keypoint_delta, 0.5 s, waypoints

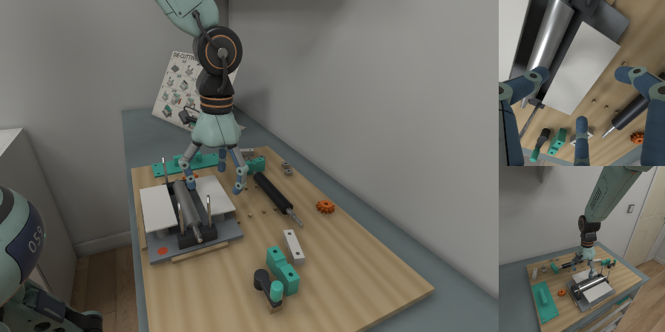R -60 296 469, -3 100 -1, 91 3 41, 89, tips 0 -52 147, 46 26 146, -46 26 147. Base. Camera 1237, 1 49 87, 100 -3 0

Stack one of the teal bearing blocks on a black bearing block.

R519490549532502546472498458t500522500i482489500m519490500 B500500500
